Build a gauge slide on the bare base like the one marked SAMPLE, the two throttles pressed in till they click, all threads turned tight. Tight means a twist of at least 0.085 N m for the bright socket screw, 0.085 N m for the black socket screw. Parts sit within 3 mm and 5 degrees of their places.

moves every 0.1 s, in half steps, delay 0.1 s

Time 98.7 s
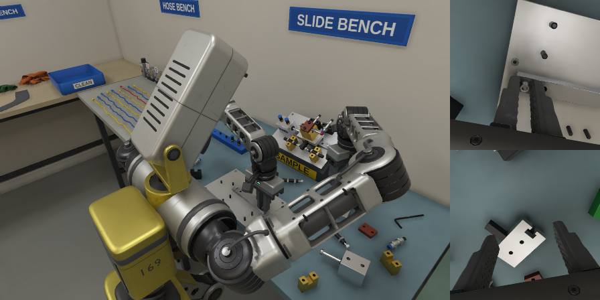C534 R582649418500600500594500534062e564585348 L520660403500600500428500570014e481593463

L500500500500378500500
L500500500500386500500
L500500500500428500500
L498500499500472500500
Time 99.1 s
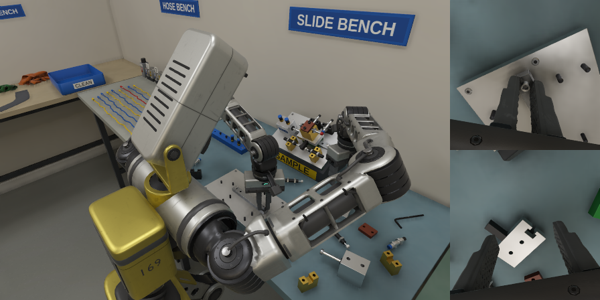C534 R582649418500600500594500534062e564585348 L520660403500600500401500490014e481588461

hold
hold
L500500500500502500486
hold
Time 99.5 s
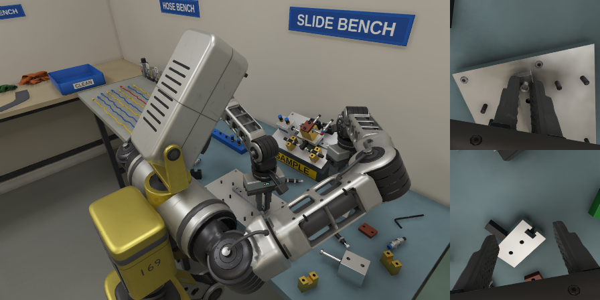C534 R582649418500600500594500534062e564585348 L520660403500600500403500477014e480588461

L500500500
hold
L500500500500508500500
L500500500500548500500
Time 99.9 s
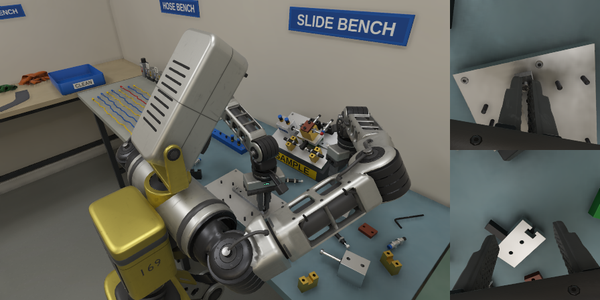C534 R582649418500600500594500534062e564585348 L520660403500600500402500478009e481588461

L500500500500594500500
L500500500500618500500
L500500500500622500500
L500500500500622500500
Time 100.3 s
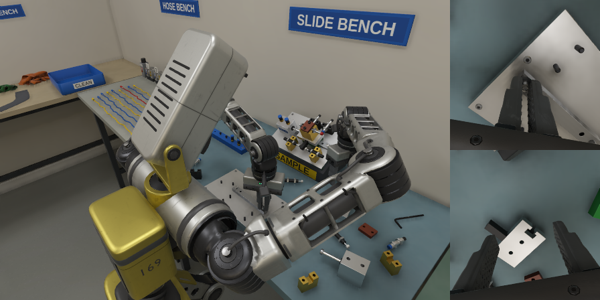C534 R582649418500600500594500534062e564585348 L520660403500600500410500544009e481591462

L500500500500622500500e502516504
L500500500502622501500
L500500500502622501500
L500500500500622500500
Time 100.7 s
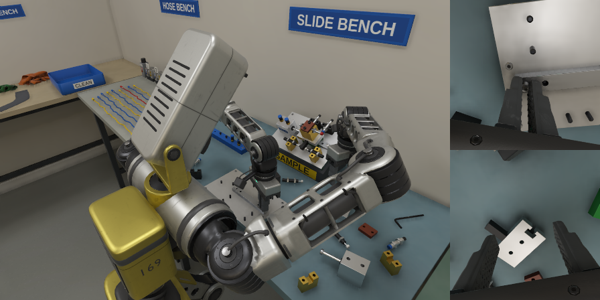C534 R582649418500600500594500534062e564585348 L520660403500600500478500597009e481595463

L500500500500622500500
L499500502500622500500
L499500502500622500500
L499500502500622500500
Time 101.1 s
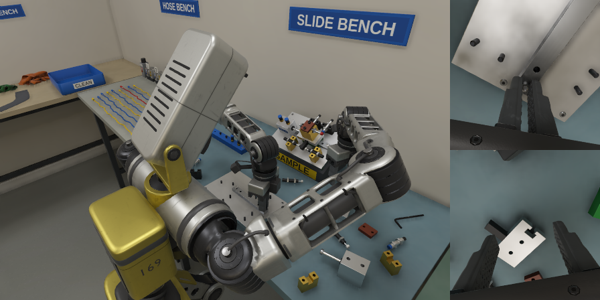C534 R582649418500600500594500534062e564585348 L520660403500600500562500579009e482599464

L499500502500622500500
L499500502500622500500e500506500
L499500502502624501500
L499500502502624501500
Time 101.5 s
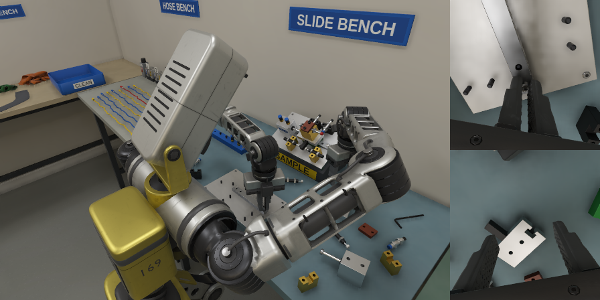C534 R582649418500600500594500534062e564585348 L520660403500600500600500502009e482602465

L499500502500622500500
L499500502500622500500
L499500502500622500500
L500500500502622501500
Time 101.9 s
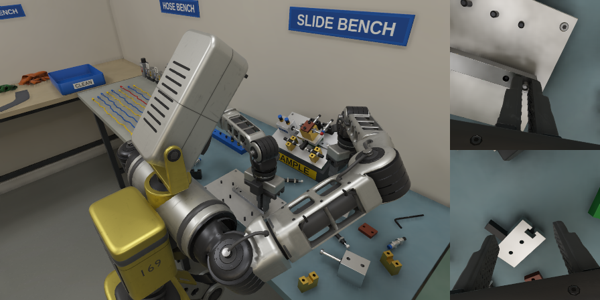C534 R582649418500600500594500534062e564586348 L520660403500600500564500423009e482605465

L500500500502622501500
L500500500500622500500
L500500500500622500500e500502500
L500500500500622500500
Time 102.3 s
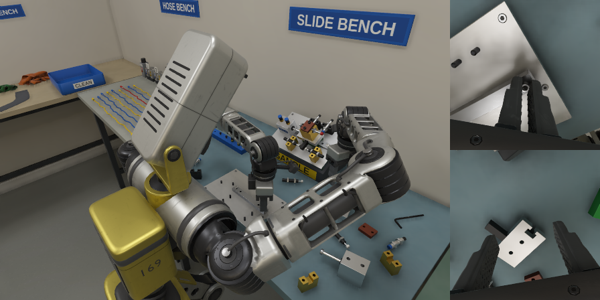C534 R582649418500600500594500534062e564586348 L520660403500600500480500402009e483607465

L500500500500614500500
L500500500500574500500
hold
L500500500500506500500
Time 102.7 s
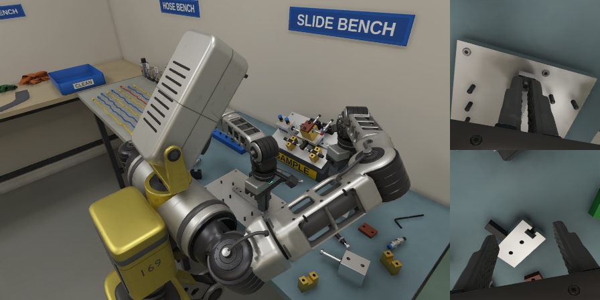C534 R582649418500600500594500534062e564586348 L520660403500600500425500434009e483608465

hold
hold
L500500500500498500510
L500500500500498500506
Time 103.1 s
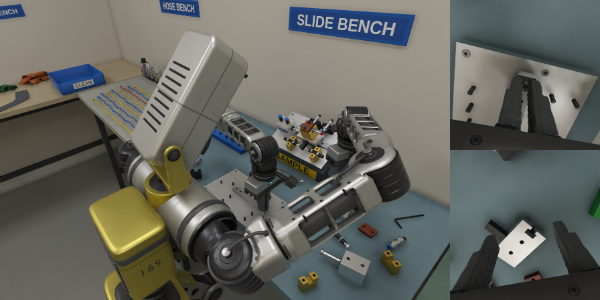C534 R582649418500600500594500534062e564586348 L520660403500600500424500435009e483608465

hold
hold
L500500500500492500500
L500500500500454500500
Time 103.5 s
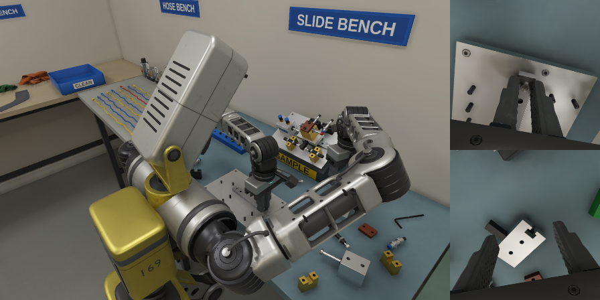C534 R582649418500600500594500534062e564586348 L520660403500600500425500434015e483608465

L500500500500410500500
L500500500500388500500
L500500500500384500500
L500500500500384500500
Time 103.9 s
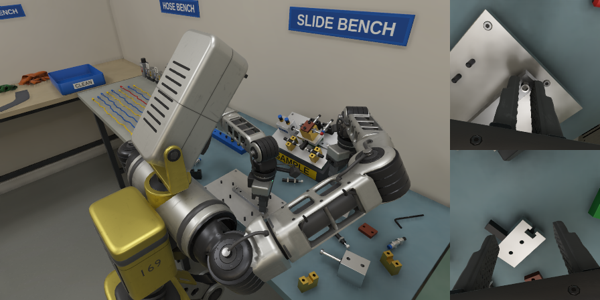C534 R582649418500600500594500534062e564586348 L520660403500600500479500402015e483608465

L500500500500384500500
L500500500500384500500e498482499
L500500500500382500500
L500498500500382500500
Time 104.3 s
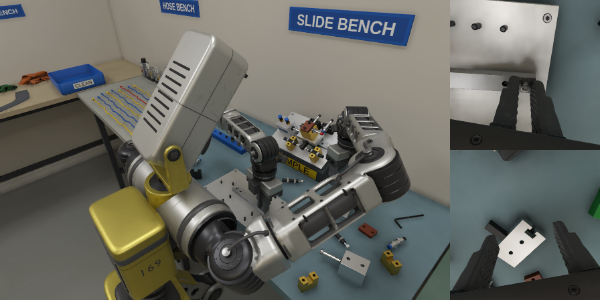C534 R582649418500600500594500534062e564586348 L520660403500600500559500419015e483605465

L500500500498384499500
L500500500500384500500
L500500500500384500500
L500500500500384500500
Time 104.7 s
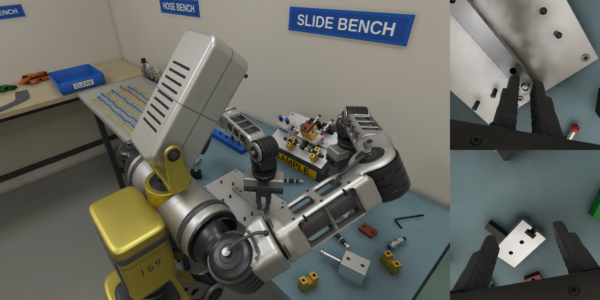C534 R582649418500600500594500534062e564586348 L520660403500600500600500492015e482603465

L500500500500384500500
L500500500500382500500
L500500500500382500500
L500500500500384500500
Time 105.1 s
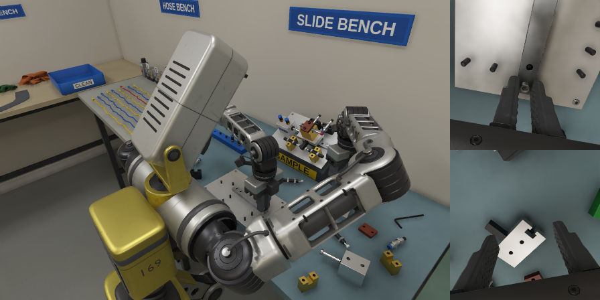C534 R582649418500600500594500534062e564586348 L520660403500600500572500570015e482601464

L500500500500384500500e498478496
L500500500500384500500
L500500500500384500500
L500500500500384500500
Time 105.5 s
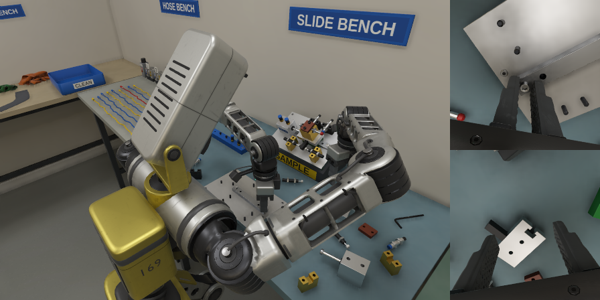C534 R582649418500600500594500534062e564585348 L520660403500600500496500600015e482597464

L500500500500390500500
L500500500500430500500
L500500500500474500500
hold
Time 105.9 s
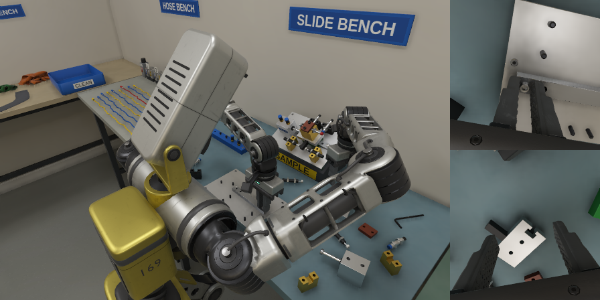C534 R582649418500600500594500534062e564585348 L520660403500600500438500578015e481594463

hold
L500500500500500500486
hold
hold
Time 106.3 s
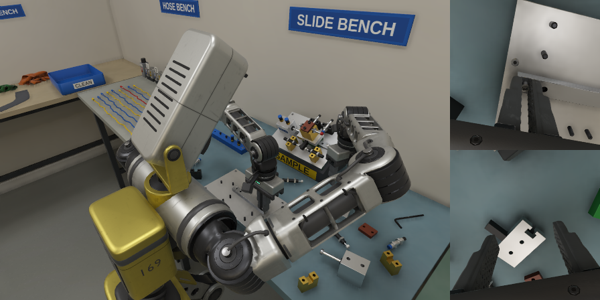C534 R582649418500600500594500534062e564585348 L520660403500600500437500578009e481594463

hold
L500500500500508500500
L500500500502548501500
L500500500502590501500
L500500500500612500500
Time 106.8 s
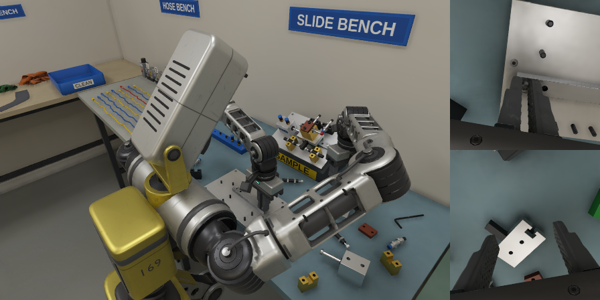C534 R582649418500600500594500534062e564585348 L520660403500600500449500586009e481595463

L500500500500616500500
L500500500500616500500
L499500502500616500500
L499498502500616500500e500510503
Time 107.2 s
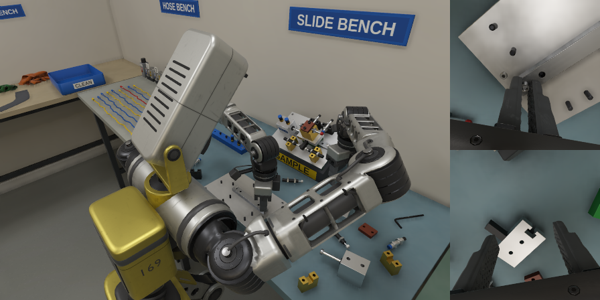C534 R582649418500600500594500534062e564585348 L520660403500600500529500596009e482599464

L499498502500616500500
L499498502500616500500
L499498502500618500500
L499498502500618500500
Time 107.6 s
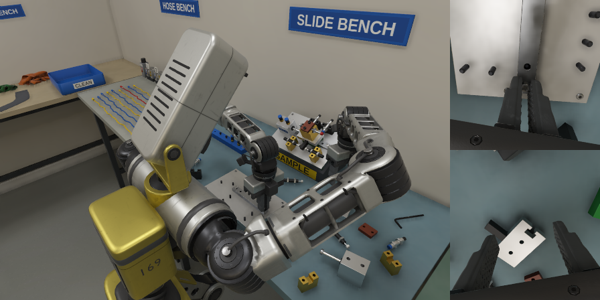C534 R582649418500600500594500534062e564585348 L520660403500600500591500542009e482601464

L499498502500616500500
L499498502500616500500
L499498502502616501500
L500498500502618501500
